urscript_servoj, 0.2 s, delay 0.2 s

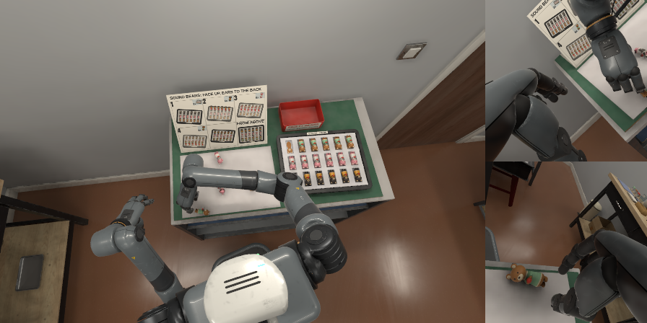R joints 45 18 -55 88 81 -82 -67, 436 90 963, 0 0 -100, -66 75 0, 16, tips 17 24 123, 26 69 125, 6 44 75, -13 40 67. L joints -2 1 6 144 22 -109 -19, 419 249 1111, 0 -1 -100, -89 45 0, 96, tips 17 13 122, 29 -106 123, 6 -107 125, -18 -107 121. Torso joints 812. Base. Camera 129 -19 2093, 33 -13 -93, -39 -92 -1
servoj([0.7908, 0.3125, -0.9667, 1.5416, 1.4212, -1.4234, -1.1751]) # right
rq_move(211) # right
set_thumb([0.017, 0.024, 0.123]) # right
set_index([0.026, 0.069, 0.125]) # right
set_middle([0.006, 0.044, 0.075]) # right
set_ring([-0.013, 0.040, 0.067]) # right
servoj([-0.0289, 0.0261, 0.1054, 2.5107, 0.3845, -1.8940, -0.3307]) # left
rq_move(0) # left
set_thumb([0.017, 0.013, 0.122]) # left
set_index([0.029, -0.106, 0.123]) # left
set_middle([0.006, -0.107, 0.125]) # left
set_ring([-0.018, -0.107, 0.121]) # left
set_torso([0.812])
set_base([0.000, 0.000, 0.0000])

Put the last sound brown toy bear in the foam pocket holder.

servoj([0.7283, 0.3381, -0.9526, 1.5697, 1.4612, -1.4190, -1.2047]) # right
rq_move(238) # right
set_thumb([0.018, 0.032, 0.122]) # right
set_index([0.025, 0.062, 0.123]) # right
set_middle([0.006, 0.044, 0.073]) # right
set_ring([-0.013, 0.040, 0.064]) # right
servoj([-0.0290, 0.0259, 0.1044, 2.5114, 0.3837, -1.8942, -0.3302]) # left
set_base([0.000, 0.000, 0.0002])
